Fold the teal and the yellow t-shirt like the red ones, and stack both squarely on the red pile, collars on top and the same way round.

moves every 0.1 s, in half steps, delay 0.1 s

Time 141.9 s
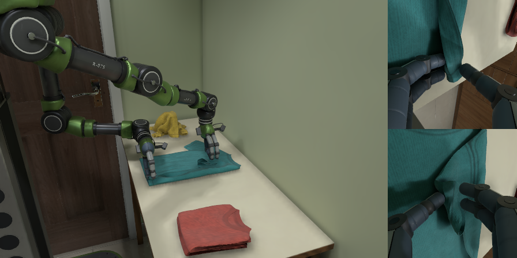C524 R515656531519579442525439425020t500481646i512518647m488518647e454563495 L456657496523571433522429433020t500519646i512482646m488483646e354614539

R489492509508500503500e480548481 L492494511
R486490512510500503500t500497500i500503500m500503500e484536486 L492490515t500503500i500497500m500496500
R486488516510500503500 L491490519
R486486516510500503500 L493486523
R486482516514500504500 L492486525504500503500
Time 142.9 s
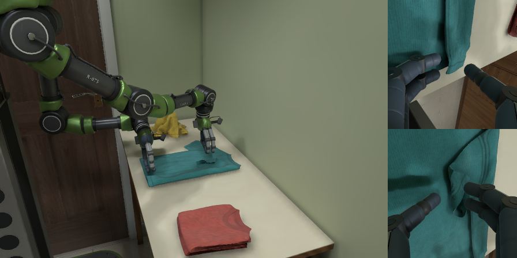C524 R510651537515589457528454416030t500476646i512523647m488523647e446580486 L454652505521575437524434429031t500524646i512477646m488477647e353614539

R481462505521500507500 L500464544515502506500
R481460505519500507500 L500464544513500506500
R486472502 L500474530510500503500
R492484501506500503500 L500486514
R496494499
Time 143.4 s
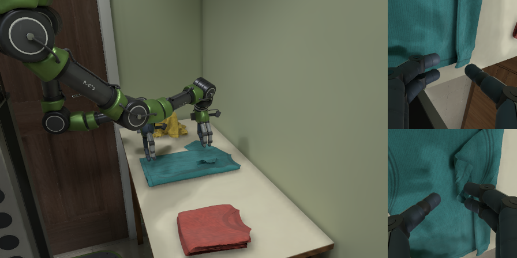C524 R507643539510595470530468410030t500476646i512523647m488523647e443587480 L454645515519581445526442423032t500525646i512476647m488477647e355614538

hold
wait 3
R500500498
R501500496 L501500496
hold
hold
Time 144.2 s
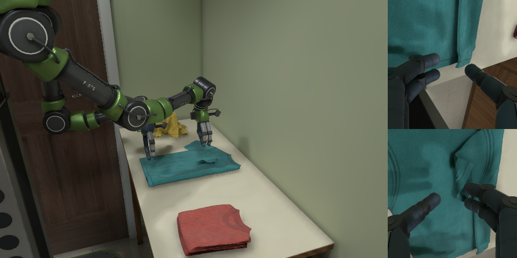C524 R507643539510595471530469410030t500476646i512523647m488523647e443587480 L454645515519582445526442423032t500525646i512476647m488477647e355614539

L498498498
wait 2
R501498496502500500500 L499498504502500500500
R501498494504500501500t500499500i500501500m500501500 L500496512504500501500
R504500486508500503500 L502494527506500503500
R507502481512500504500t500497500i500503500m500503500 L505492539510500503500
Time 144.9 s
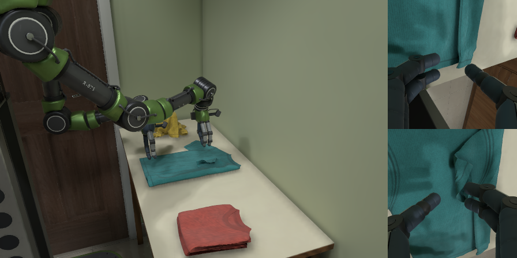C524 R507643539510595472531470410031t500475646i512523647m488523647e443587480 L454644516518582446526443422032t500525646i512476647m488477647e356614539

R511504475517500506500 L510490556514500504500
R512506473521500507500t500497500i500503500m500503500 L517488567518500504500
R514508472523500507500 L522488574519500507500
R514508472523500507500t500497500i500503500m500503500 L526490576521500507500
R514510474523500507500 L530492577521500507500
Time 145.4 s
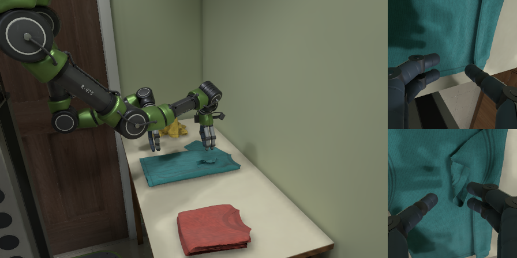C524 R510645534505599485532484406038t500472646i512527647m488527647e444591474 L458643530515588456528453416032t500525646i512476647m488477647e362614540

R511508475525500508500t500497500i500503500m500503500 L534494575519500507500
R509512479525500509500 L538496574519500507500
R507512481523500509500t500498500i500502500m500502500 L543496572519500507500
R506512485519500507500 L547498571521500507500
R504514488518500504500i500502500m500502500 L551498570521500507500
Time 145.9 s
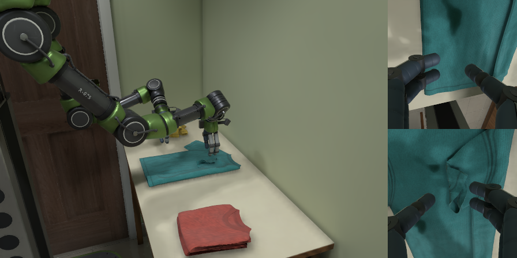C524 R512647530499600503532503405045t500468646i512530647m488530647e445594466 L466642547510594469530467410032t500525646i512476647m488477647e375613546

R505514491516500504500 L557502568521500507500
R505516491514500504500t500499500 L565504570521500507500
R505516491514500504500 L573506569521500507500
R503518490514500504500t500498500i500501500m500501500 L578506567521500507500
R501518492513500506500 L582508566522500505500
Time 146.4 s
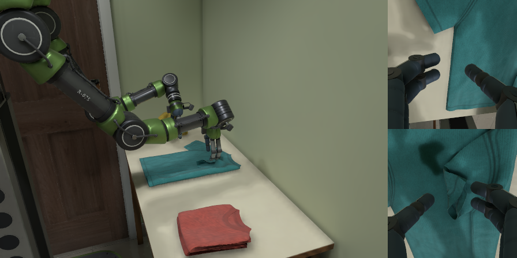C524 R513651528495599514532515406047t500467646i512532647m488532647e445595463 L480643563505599484531483407032t500525646i512476647m488477647e392608553

R503518492513500506500i500501500m500501500 L584510564522500505500
R501518494512500504500 L579510555520500505500
R501514496510500503500 L568508546516500504500
R498510498508500501500 L548506531512500502500
R498506498 L532504520508500501500
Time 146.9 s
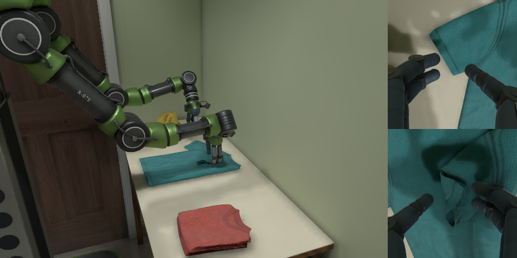C524 R514655527492597523531524408049t500466646i512532647m488532647e446595460 L497646576500600497532497405032t500525646i512476647m488477647e410597560

L515502510
R498500500502500500500
hold
hold
R498498498
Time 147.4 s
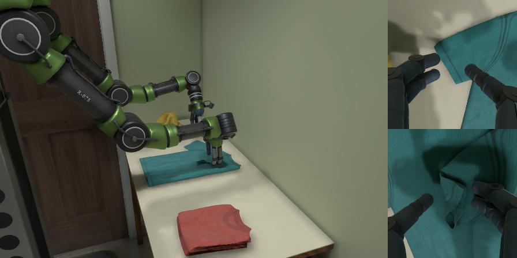C524 R514656528492596525531526409049t500466646i512532647m488532647e447595460 L500646578500600500532500405032t500525646i512476647m488477647e414594562

hold
R496500501
R495500507
R492502515
R491500519498500500500
R489500523
R486500526
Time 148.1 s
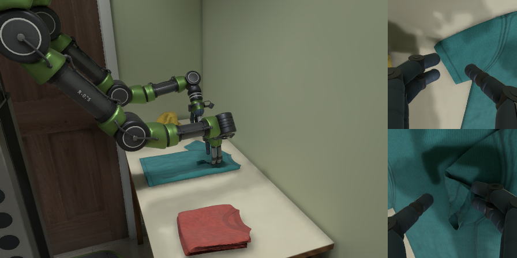C524 R513656530492597525531526409049t500466646i512532647m488532647e447595461 L500646578500600500532500405032t500525646i512476647m488477647e414594562

R486500528
R488498527
R488498527
R488498527
R488498529
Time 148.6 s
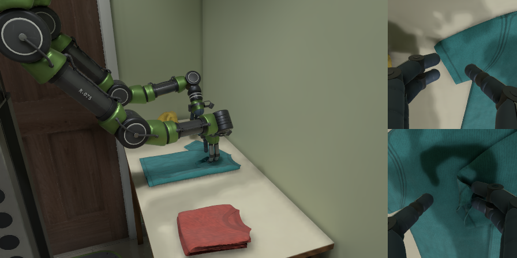C524 R511656536492597524531525408049t500466646i512532647m488532647e446594464 L500646578500600500532500405032t500525646i512476647m488477647e414594562

R490496527
R491496521
R492498515
R495498507
hold
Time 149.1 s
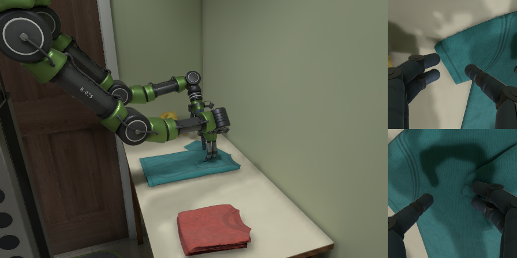C524 R509656541492597524531525408049t500466646i512532647m488532647e446593467 L500646578500600500532500405032t500525646i512476647m488477647e414594562

hold
hold
R498496502
R495494507t500501500i500499500m500499500 L500500498
R490488517498500498500t500505499i500497499m500496499 L500502498502498500500
R483482522496500497500t500503500i500497500m500497500 L500504500
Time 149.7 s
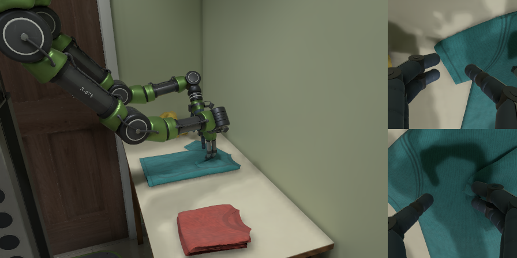C524 R509656543492597524531525408049t500467646i512532647m488532647e446592467 L500647578500600500532500405032t500525646i512476647m488477647e414594562

R472474524494500497500t500505499i500496499m500496499 L498504500
R461468521492500497500t500502500i500497500m500498500 L496504499500500498500t500499500
R446464513490500497500t500504499i500497500m500497500 L496504499i500501500
R430462507490500497500t500501500 L498504498
R415462498490500497500t500504500i500497500m500497500 L498504498t500499500m500501500
